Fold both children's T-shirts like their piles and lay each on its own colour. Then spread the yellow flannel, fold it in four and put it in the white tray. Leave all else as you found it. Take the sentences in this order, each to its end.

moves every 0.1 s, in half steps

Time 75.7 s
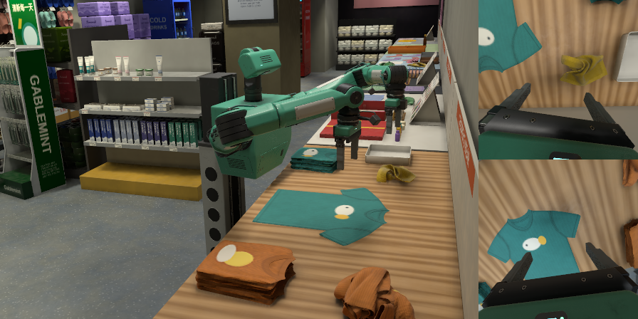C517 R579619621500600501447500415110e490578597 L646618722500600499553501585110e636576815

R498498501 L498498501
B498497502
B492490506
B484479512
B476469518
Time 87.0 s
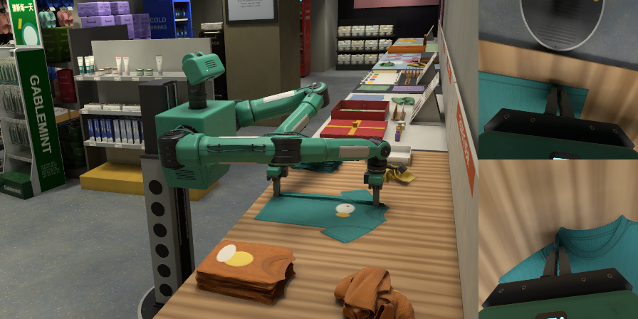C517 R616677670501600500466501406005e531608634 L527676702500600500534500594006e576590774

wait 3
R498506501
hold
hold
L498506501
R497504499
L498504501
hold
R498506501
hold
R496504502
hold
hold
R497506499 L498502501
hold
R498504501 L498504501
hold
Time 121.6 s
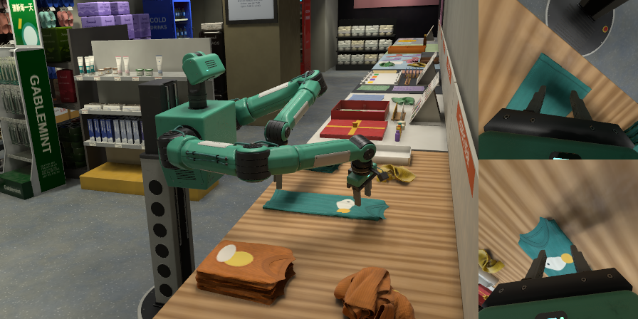C517 R596658640513594532428531438049e502602588 L528657685499600509488491599050e569574758

R467494510504526509500 L539494536486474502500
R470494511504526509500 L539496531487474501500
R470496511504526509500 L538496527487472501500
R470498511504526509500 L535496522486472502500e502504566
R470498511504524509500 L534498518486474502500
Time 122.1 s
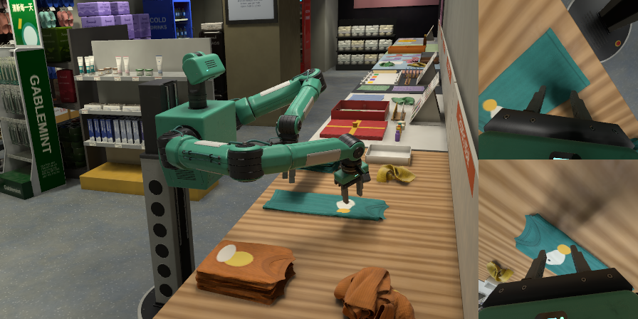C517 R588658642512594533412526460049e497601584 L538656693496600495463504593050e572575779

R470498511504524509500 L532498515488474503500
R471498512504526509500 L533500510492472508500
R471500514504526509500 L535502507493472509500
R471502514504526509500e488492492 L537504506493472509500
R469504515504526509500e491490495 L539504505495472509500
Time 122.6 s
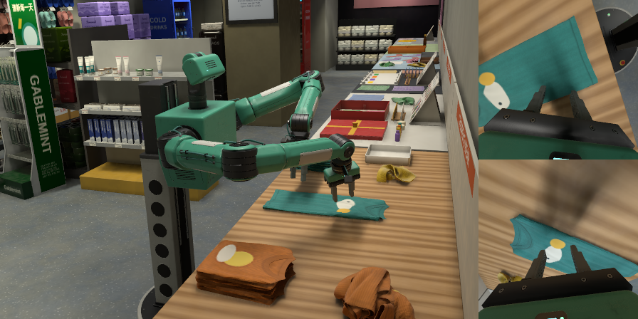C517 R580658645512594533403519483049e493599581 L548657695492599485440507580050e572579791

R468504518504526509500 L541506504493472509500
R469504520504526509500 L542508502492472508500
R469506520504526509500 L544508501492472508500
R467508520503526507500 L545508498493472509500
R467508520503526507500 L544510496493472509500
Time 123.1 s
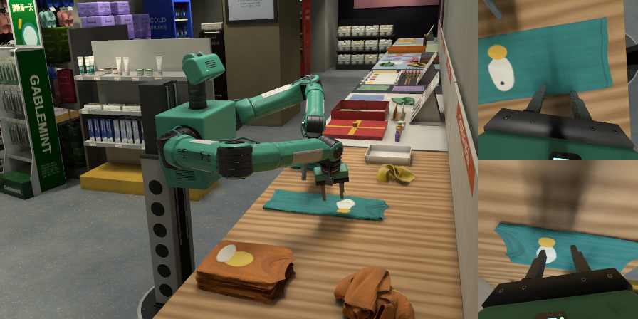C517 R572660650513594533401511508049e489597579 L561659695489597476420505560050e573585799

R469508520504522509500 L542510495494476507500e502514510
R471510519504520509500 L541510494494476507500e502512506
R475508517505520507500 L536510493494478507500
R478506516504518505500 L530510494496482506500
R481506512502514504500 L524508496497486503500
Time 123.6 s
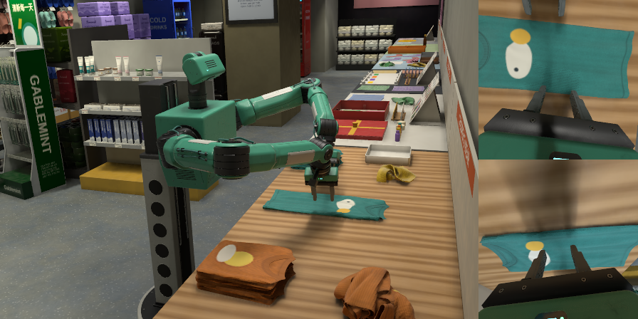C517 R565663655513593534404503528049e487596577 L571662693487594469409502542050e573589801

R485504511502510504500 L520506496497488503500
R487502510502508504500 L516504496497490503500
R490502507501506502500 L511502495498494501500
hold
L500498500500498500500
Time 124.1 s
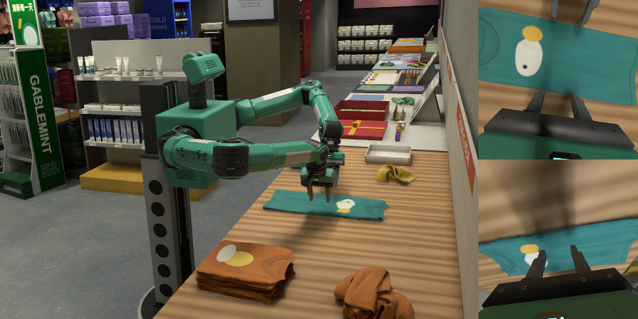C517 R562664657513593534406500535049e487596577 L575663692488593467406500535050e574591801

R498498501
hold
L496500502
R499504503 L496504500
R499510503 L497510497
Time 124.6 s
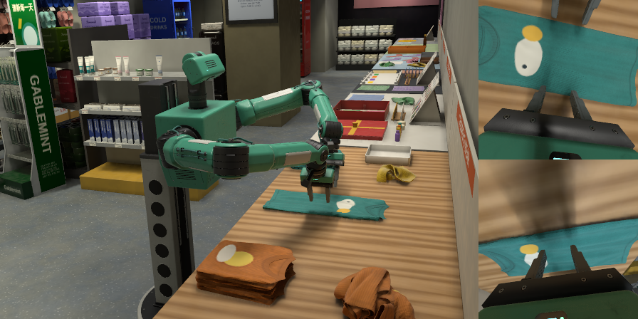C517 R562665657513593534406501534049e487596577 L575664692488593467406500535050e574591801

R499518503 L498516494
R499520503e509504505 L496520495
R499522503 L496522495498500501500
R499522503 L493522494
R499524503 L495522493
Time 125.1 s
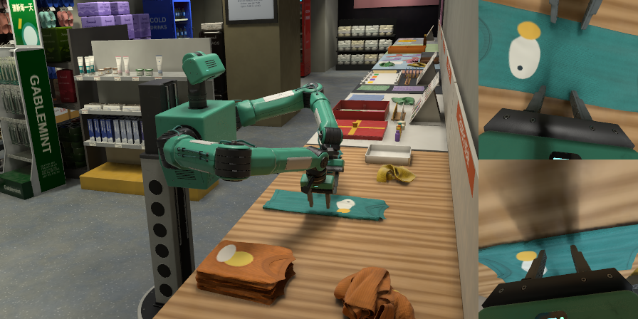C517 R563671658513593534406500534049e488598578 L574670690487593466406500534050e575594799

R499522503501500502500 L495522493
R499518503 L496518495
R499512503 L497512497
L497506499
R498500501
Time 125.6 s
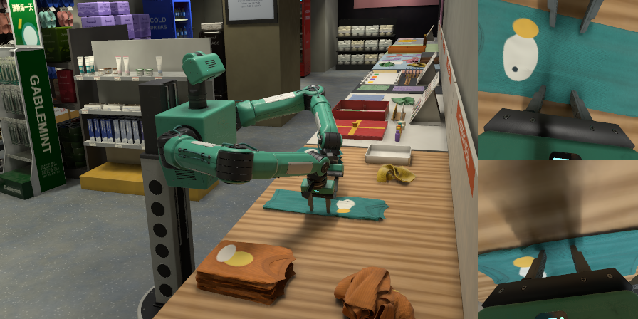C517 R563675658512593534406499534049e489601578 L574674689487593466406500535050e576596797

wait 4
R499500503 L497502499
R499504503 L497504499
R499506503 L497504499
R499504503 L497504499
R500504504
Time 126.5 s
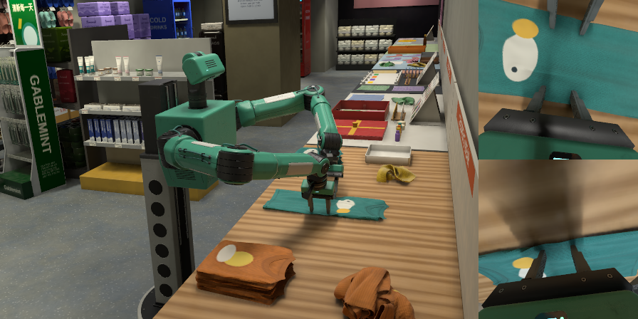C517 R563676658512593534406499534049e490601578 L574675689488593466406500535050e576596796

R499506503 L498504501
L498506501
hold
hold
R499506503
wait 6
R499504503498500501490 L497506499500500500490
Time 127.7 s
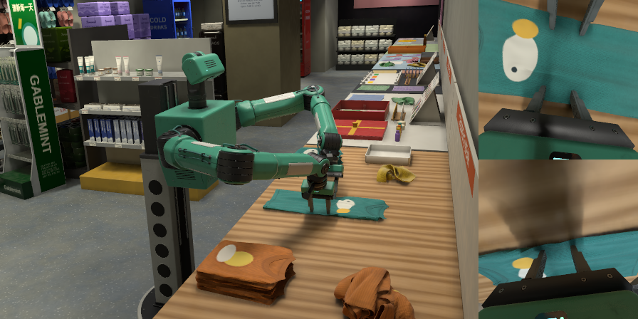C517 R563676659512593534406500535046e490601578 L574675689488593466406500534049e576596796

R499504503498500501490 L497506499500500500490
R498506501500500500497 L498504501500502500496
hold
L500506500
hold
L498506501
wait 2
R498506501500500500490 L498506501500500500490
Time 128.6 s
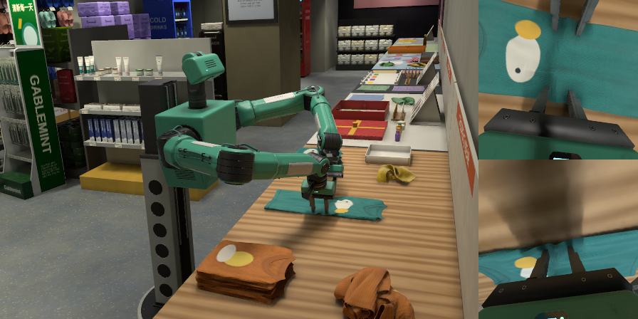C517 R563676659512593534406500535037e490601579 L574675689488593466406500535037e576597796

R498506501500500500490 L498506501500500500490
R498506501500500500490 L498506501500500500490
hold
hold
hold
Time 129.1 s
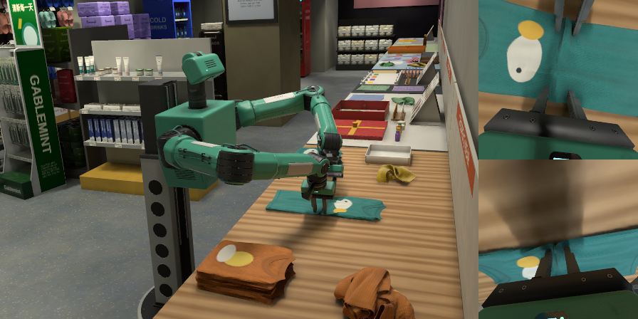C517 R563676659512593534406500535025e490601578 L574675689488593465406500535028e576597796

L498506501500500500496
hold
hold
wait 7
R498506501498500501488 L500506500502500499488
hold
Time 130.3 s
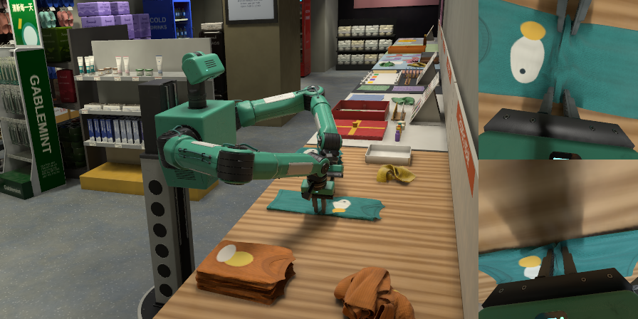C517 R563676659512593534406500535014e490601579 L574675688488593466406501535014e576597796

hold
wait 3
R499508503500500500493 L498506501500500500493
R498506501500500500493 L498506501500500500493
R498506501500500500494 L500506500500500500494
hold
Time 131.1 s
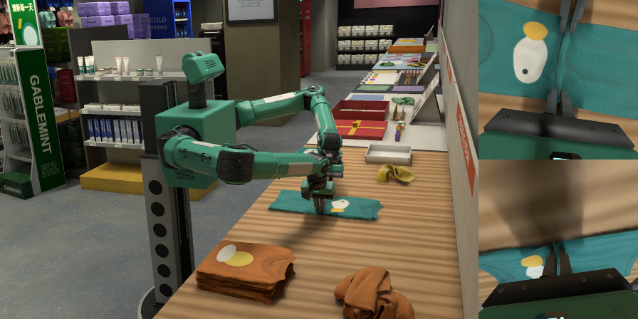C517 R563676659512593534406500535007e490601579 L574675688488593466406501535007e576597796

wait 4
R498502501 L499502503
R498494501 L499494503
R497484499500498500500 L499484503501498502500
R497474499 L500474504
R497466499 L500466504
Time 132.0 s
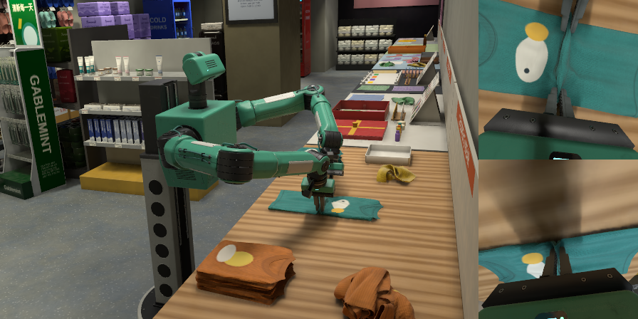C517 R563673659512593534406500534006e490600578 L574672689487593466406499534006e576595797

R497460499497500499500 L499458503
R497454499 L498452501
R498446501 L498448501
R498444501 L498446501
R498444501 L498446501
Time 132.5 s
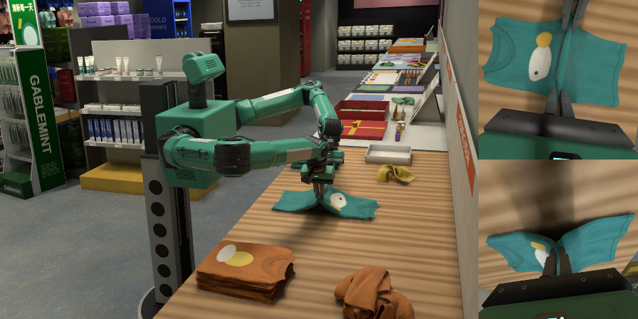C517 R563662658512594533406500534006e488595578 L574661689487593466406500534006e574590799

R498444501e497476503 L500444500e493474499
R498446501e498474505 L500444500
R498446501e497478503 L498444501
R498444501e497480503 L498444501
R498444501e498480505 L498444501
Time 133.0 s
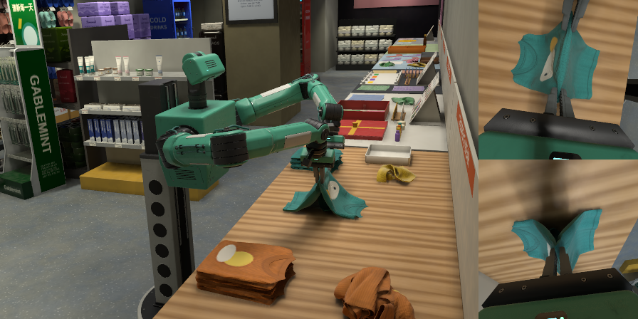C517 R563646658512594533406500534006e486588579 L574644689487593466406500534006e572583800

R499442503e498478505 L500444500
R499444503e498478505 L498444501
R498444501 L498446501
R498444501 L498444501
R496446502 L498444501
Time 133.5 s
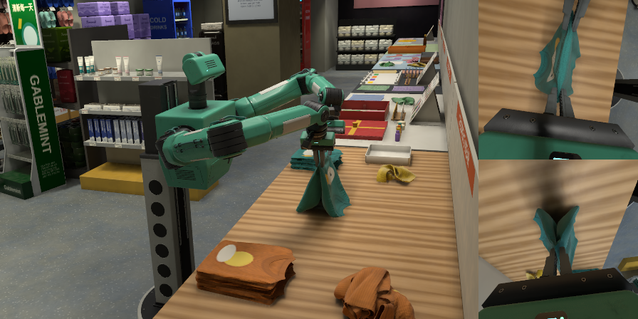C517 R563630658512594533406500534006e485581580 L574630689487593466406500534006e570577800

R498444501 L498444501
R498444501 L500444500
R497444503 L498444501
R497444503e500476511 L498444501e492476492
R498444501e500476511 L498444501e492474491
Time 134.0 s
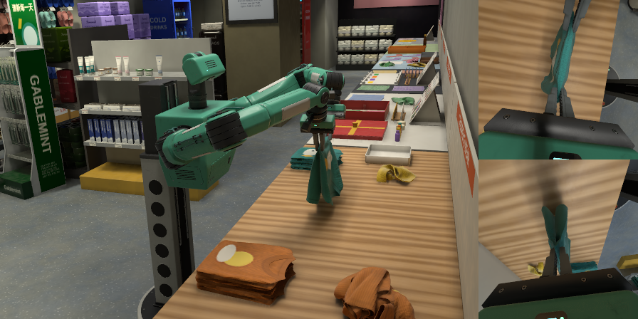C517 R563616658512594533406500534006e484576582 L574615689487593466406499534006e568572800

R498446501e500480511 L498446501
R498452501e502484510 L498452501
R498456501e501486508 L498458501
R498464501e503488507 L498464501
R497470503e503490507 L498470501
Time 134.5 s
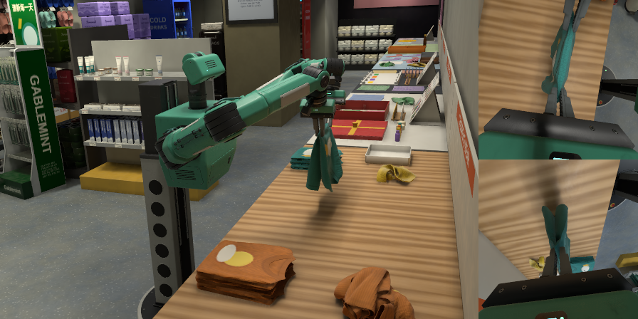C517 R563603658512593533406500534006e484570584 L574602689487593466406499534006e566567798

R498476501e502492506 L500476500
R498484501 L498484501
R498492501
R498496501 L498496501
hold
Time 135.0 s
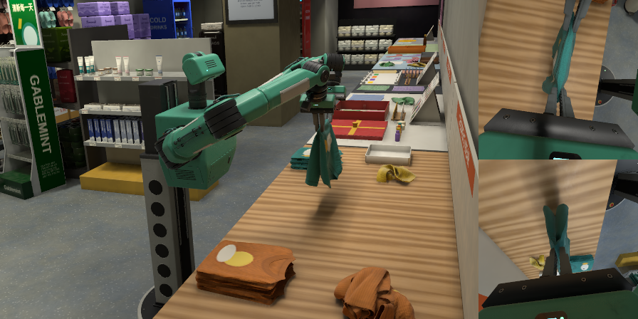C517 R563600658512594533406500534006e484569585 L575599689487593466406500534006e565565798

hold
hold
hold
hold
hold
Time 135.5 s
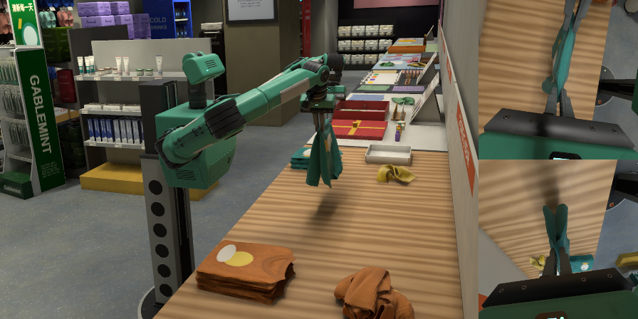C517 R563600658512594533406500534006e484569585 L575599689487593466406500534006e565565798

R496500500
hold
R498498501
hold
hold
hold
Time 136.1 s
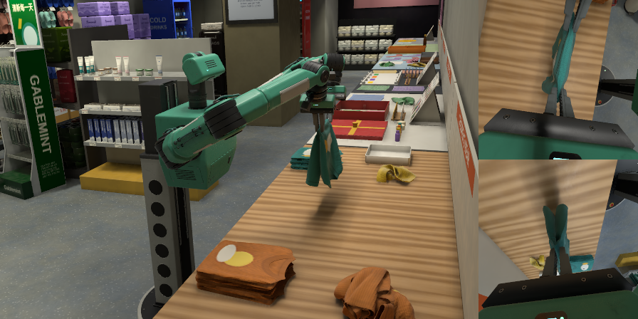C517 R563600658512594533406500534006e484569585 L575599689487593466406500534006e565565798

hold
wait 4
B500502500
B498507500
B496515500
B493523500
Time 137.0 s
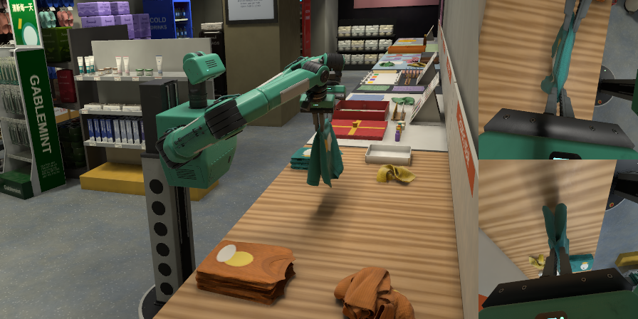C517 R563600662512593534406500534006e484569588 L575599693487593466406499534006e565565801

B491532500
B489540500
B487546500
B485552501
B484556501
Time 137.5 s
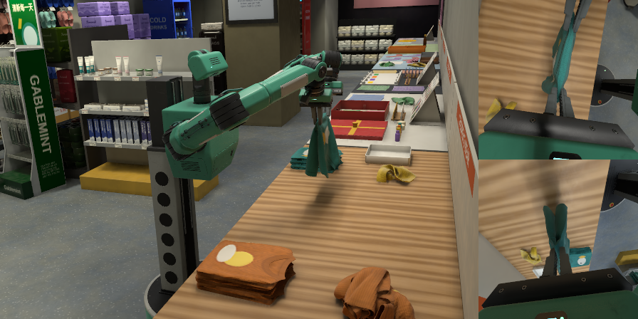C517 R565600684512593533406500534006e486569611 L577599715487593466406500534006e567565824

B483561500
B482565500
B481567501
B481568501
B481567500
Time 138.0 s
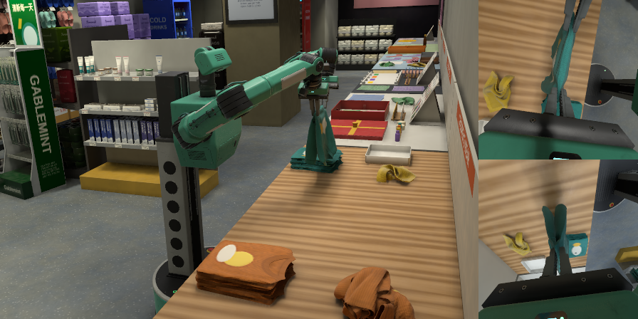C517 R569600725512594533406500534006e490569648 L580599756487593466406500534006e570565861

B482565500
B482564501
B483560501
B484556501
B485551500
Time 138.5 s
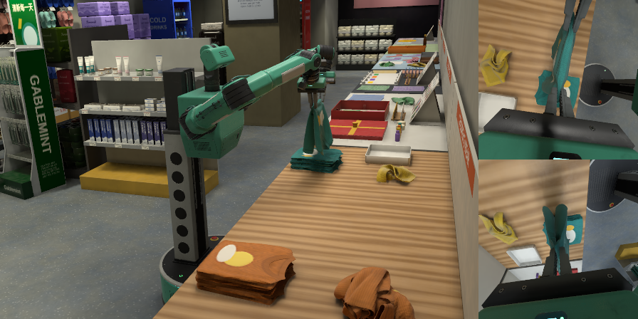C517 R572600760512594533406500534006e493569683 L583599791487593466406500534006e573565896

B487545500
B489539500
B492531500
B494523500
B496515500
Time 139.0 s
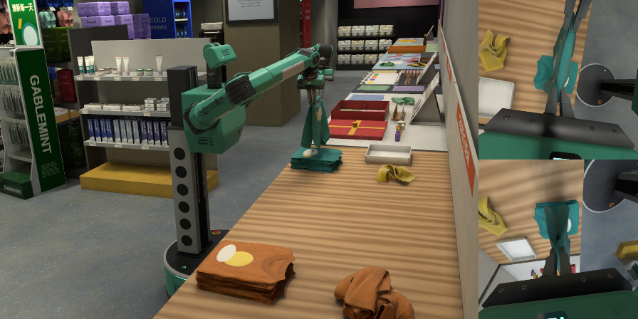C517 R573600778512594533406500534006e494569703 L585599809487593466406500534006e575565916

hold
hold
hold
hold
hold
